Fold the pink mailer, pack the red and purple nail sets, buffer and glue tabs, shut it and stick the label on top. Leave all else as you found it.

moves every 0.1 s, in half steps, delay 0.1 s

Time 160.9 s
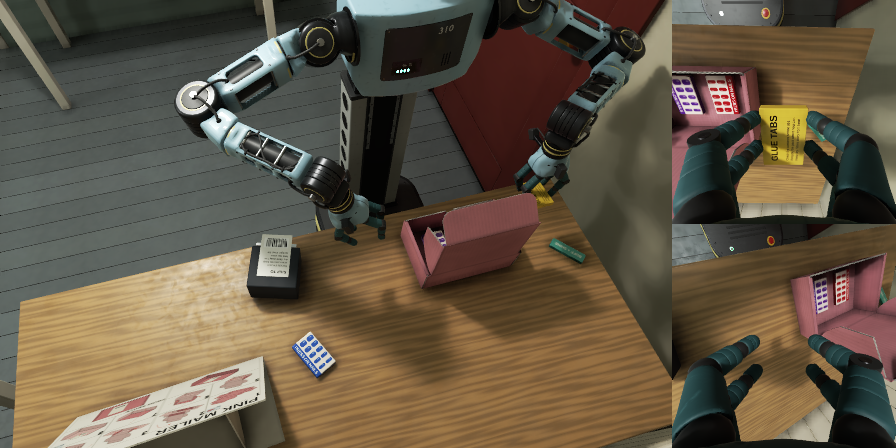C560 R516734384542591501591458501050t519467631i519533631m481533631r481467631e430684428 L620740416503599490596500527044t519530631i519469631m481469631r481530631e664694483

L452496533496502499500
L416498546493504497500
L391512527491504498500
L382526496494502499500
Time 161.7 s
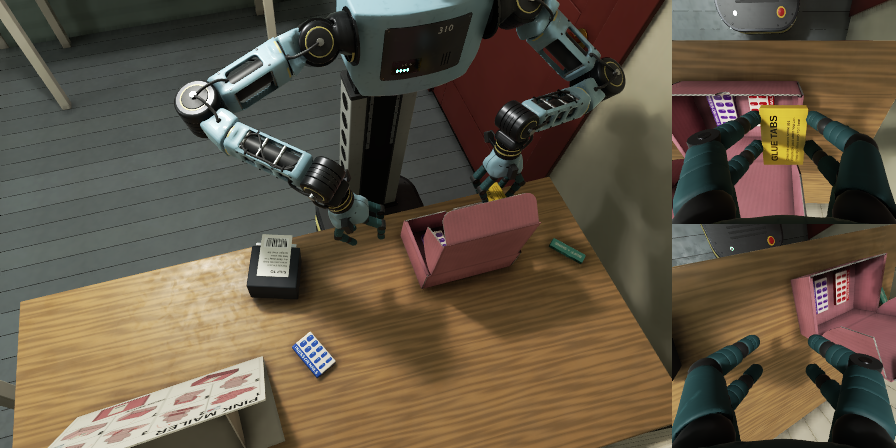C560 R516734384542591500591458501050t519467631i519533631m481533631r481467631e430684428 L594746416504599485597500526044t519530631i519469631m481469631r481530631e653706467

L477582454500500502500
L499590459505500503500
L508592472511500504500
L509588484515502505500e482514494
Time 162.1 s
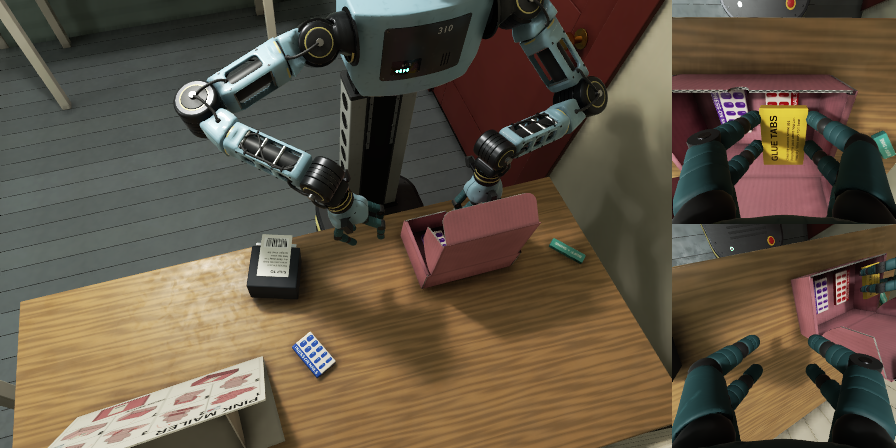C560 R515734384542591500591458501050t519467631i519533631m481533631r481467631e430684428 L587759407504599486597500526044t519530631i519469631m481469631r481530631e645711462

L506574492516500507500
L504556499513500505500
L504534501511500504500
L502518502509500502500t500493499i500511498m500510498r500490498
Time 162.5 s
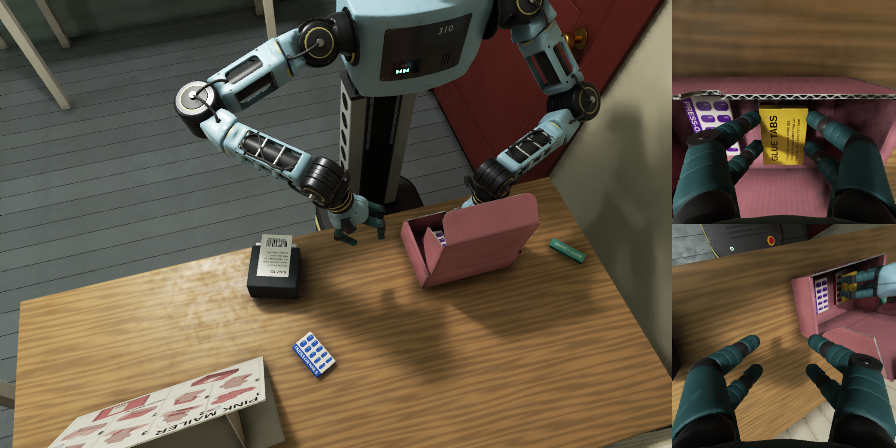C560 R515734384542591500591458501050t519467631i519533631m481533631r481467631e430684428 L587773405501600496597500526044t519530631i519469631m481469631r481530631e642714461

L502508502t500498500i500502500m500502500r500498500
L502502502502500502500t500502500i500498500m500498500r500502500
Lt500504500i500496500m500496500r500504500
Lt500507500i500494500m500494500r500507500
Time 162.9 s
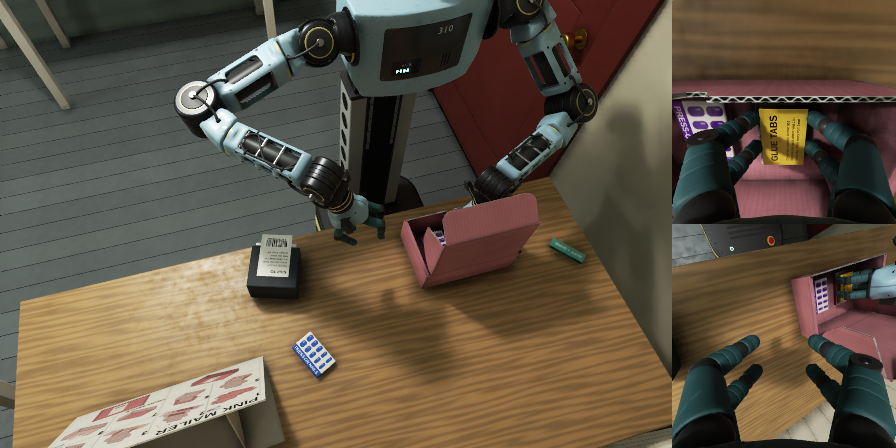C560 R515734384542591500591458501050t519467631i519533631m481533631r481467631e430684428 L587775405500600500597500526046t519531631i519468631m481468631r481531631e641714460

L500500502t500508500i500492500m500492500r500508500
L500500502t500506500i500495500m500495500r500506500
Lt500503500r500503500
hold
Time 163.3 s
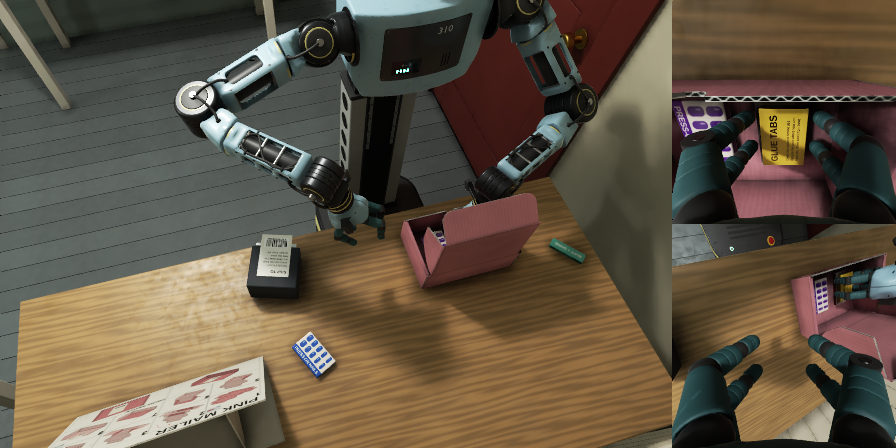C560 R516734384542591501591458501050t519467631i519533631m481533631r481467631e430684428 L588775405500600500597500526061t519539631i519461631m481461631r481538631e641714460

hold
L500492502496500499500
L501472504489500498500
L499444506483500496500
L499408513476500493500
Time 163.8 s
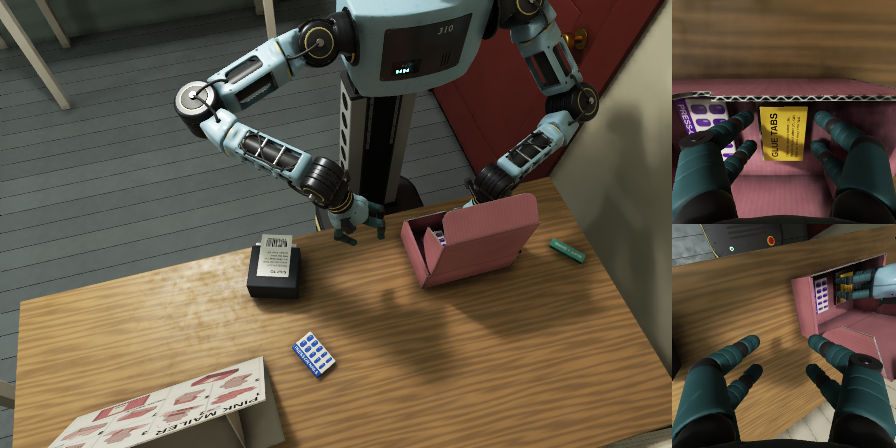C560 R516734384542591501591458501050t519467631i519533631m481533631r481467631e430684428 L588773405501600497597500526062t519539631i519461631m481461631r481539631e641714460

L497384523476500493500
L500378545483500496500
L514390560
L552414566
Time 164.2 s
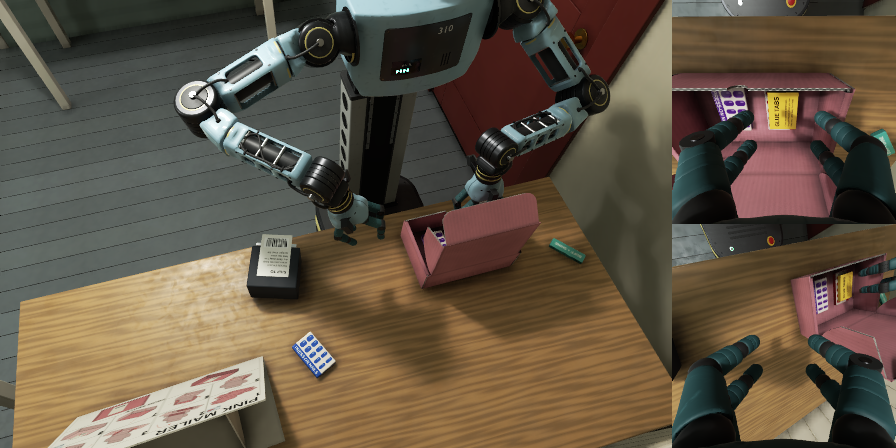C560 R515734384543591501590457501050t519467631i519533631m481533631r481467631e430684428 L587754410504599484597500526062t519539631i519461631m481461631r481539631e646710462

L590434564504500499500
L615446562506500501500
L622458550509500502500t500495500i500505500m500505500r500495500
L624484513515500503500
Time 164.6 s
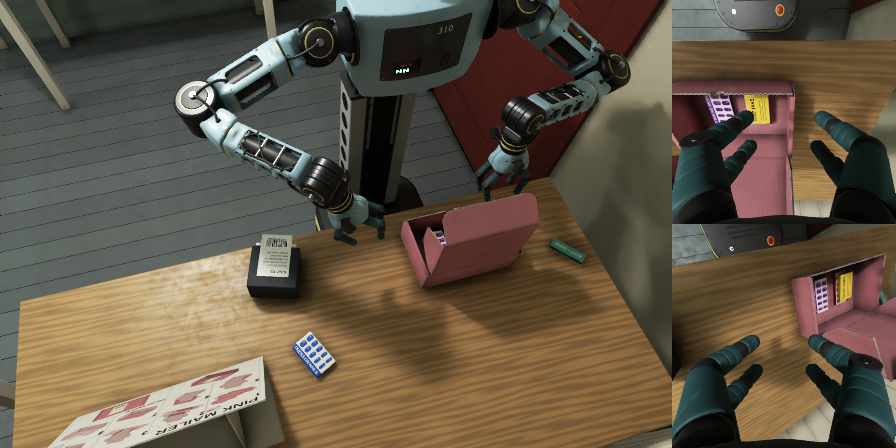C560 R516734384543590501590457501050t519467631i519533631m481533631r481467631e430684428 L602742420503599484597501526062t519539631i519461631m481461631r481539631e658703473

L625508472521500503500t500495500i500505500m500505500r500495500
L624526441524498505500i500504500m500504500r500496500
L620532432520490506500i500501500m500501500r500499500
L606538435513468503500t500497500i500505500m500505500r500495500
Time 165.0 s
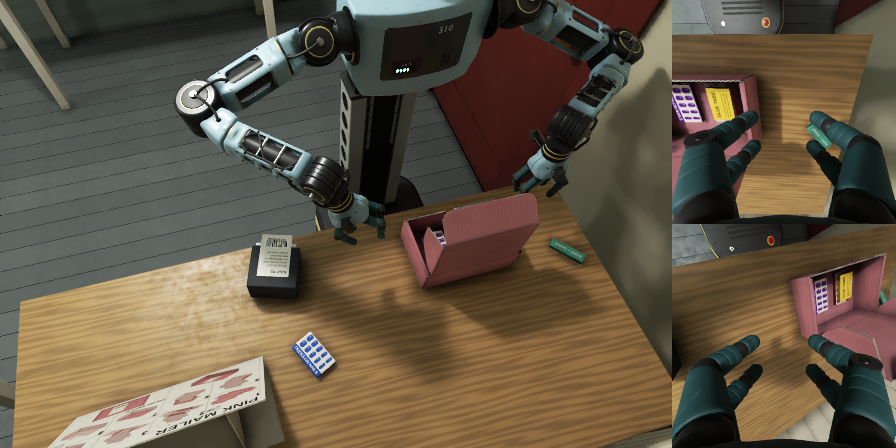C560 R516734384542591500591458501050t519467631i519533631m481533631r481467631e430684428 L623744416500600496597501526052t519534631i519466631m481466631r481534631e664695482

L595540440504446501500t500499500i500501500m500501500r500499500
L585542440500432498500
L583544440500426498500i500499500m500499500r500501500
L582544438499424496500r500501500
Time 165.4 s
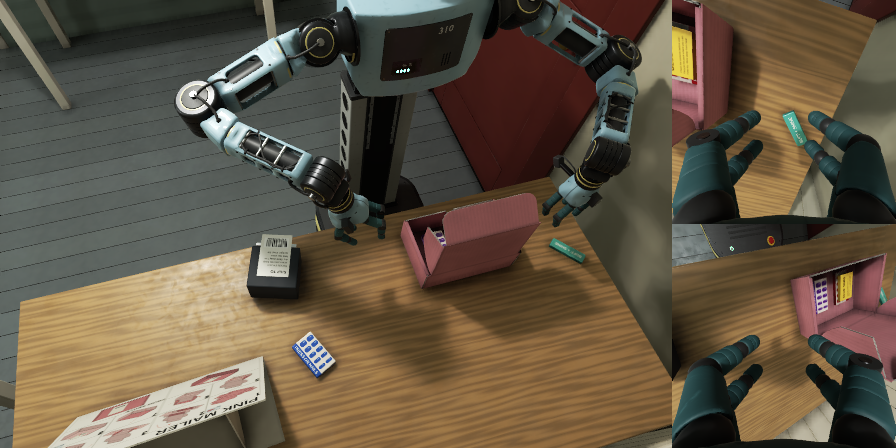C560 R516734384542591500591458501050t519467631i519533631m481533631r481467631e430684428 L639751405499600500584501554049t519533631i519468631m481468631r481532631e662697479

L574540444500432498500
L549526464497454497500
hold
hold
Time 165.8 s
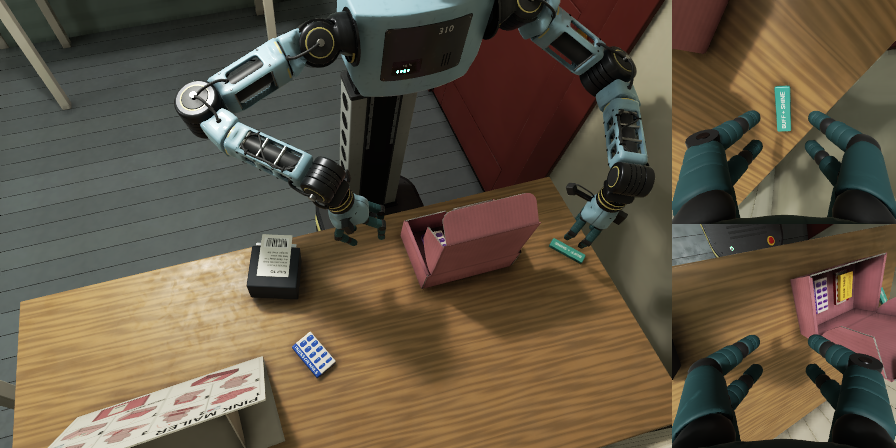C560 R516734383542591500591458501050t519467631i519533631m481533631r481467631e430684428 L650757396499600501561500579049t519533631i519467631m481468631r481532631e659699472

hold
hold
hold
hold
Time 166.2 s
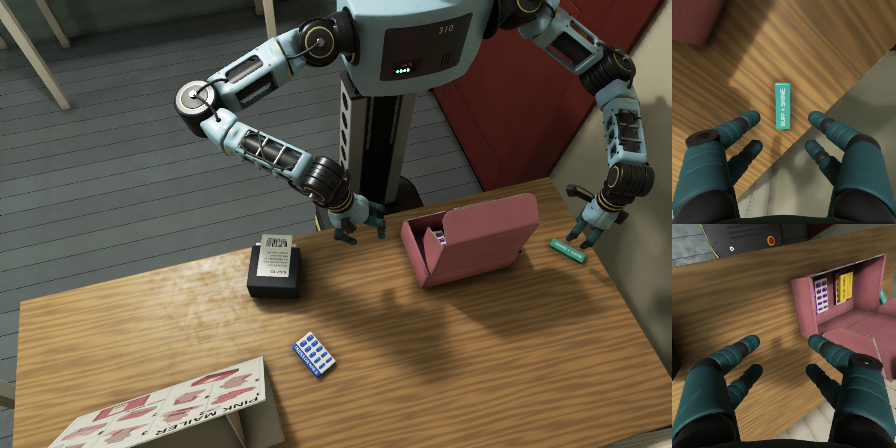C560 R516734384542591500591458501050t519467631i519533631m481533631r481467631e430684428 L651757396500600500559500580049t519533631i519467631m481468631r481532631e659700472

L498500500
L498500500
hold
L500500500
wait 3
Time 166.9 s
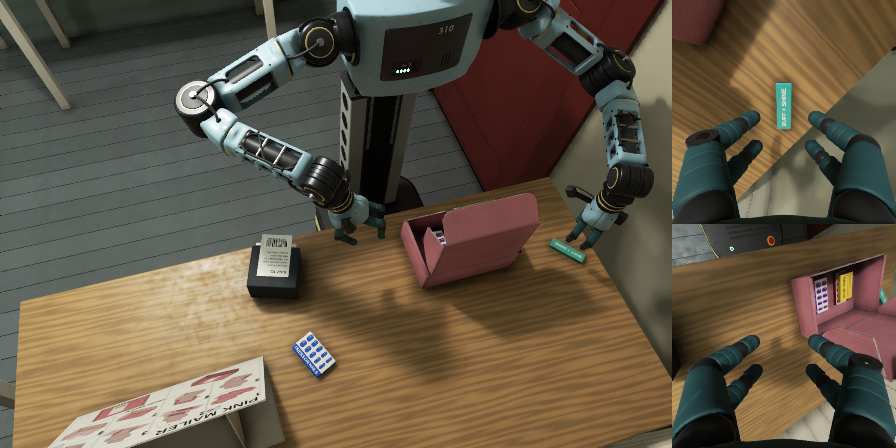C560 R516734384542591500591458501050t519467631i519533631m481533631r481467631e430684428 L651757395500600500559500580049t519533631i519467631m481468631r481532631e659700472

L502522500500498500500e497500495
L504546499500496500500
L504566499
L504572499500496500500t500494500i500506500m500506500r500494500
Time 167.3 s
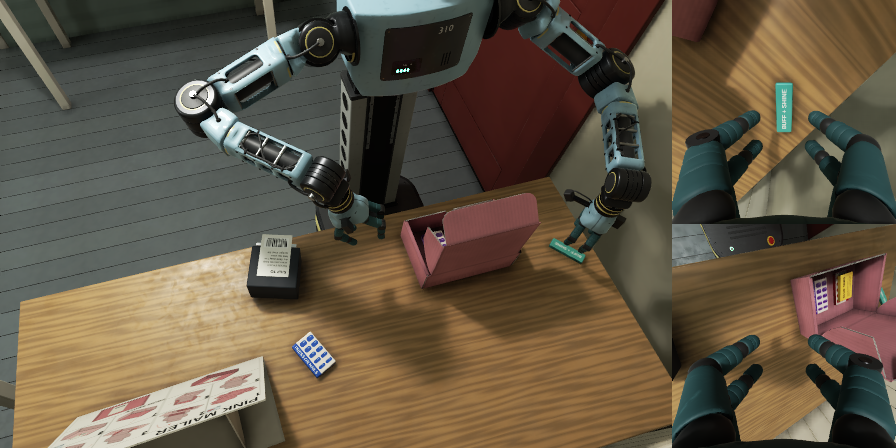C560 R516734384542591500591458501050t519467631i519533631m481533631r481467631e430684428 L651762395500600500558500581049t519533631i519467631m481468631r481532631e658700471

L502578500t500488500i500512500m500512500r500488500
L502580502t500488500i500512500m500512500r500488500
L500566502t500489500i500512500m500512500r500488500
L501546504t500497500i500505499m500505499r500495499
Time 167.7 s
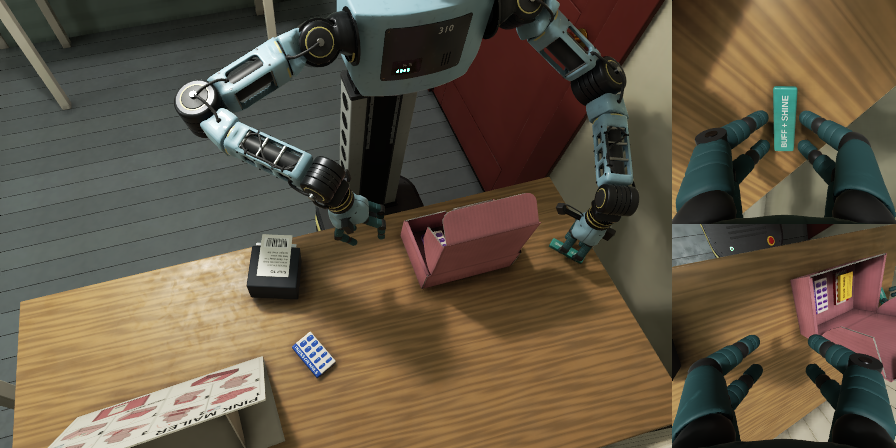C560 R516734384542591500591458501050t519467631i519533631m481533631r481467631e430684428 L652775395500600501557500582028t519522631i519477631m481478631r481522631e655704470

L498522502t500496500i500504500m500504500r500496500
Lt500497499i500504499m500504499r500495498
L500506502t500493498i500510497m500511497r500489497
Lt500492497i500512496m500512496r500487496
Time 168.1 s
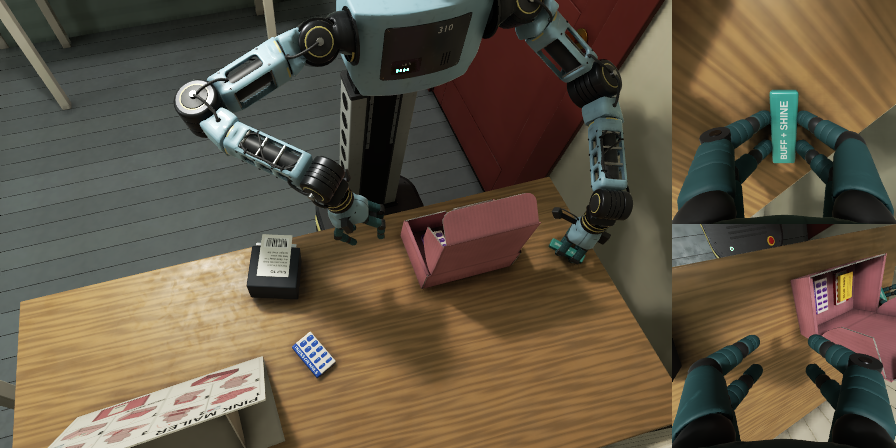C560 R515734384542591500591458501050t519467631i519533631m481533631r481467631e430684428 L651779395500600500557500582024t519520631i519480631m481480631r481520631e654706469

Lt500492497i500513495m500513495r500486495
Lt500491497i500514495m500514495r500486495
Li500515495m500515495r500485495
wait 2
L500502502
L500488502
L500474502
L500460502
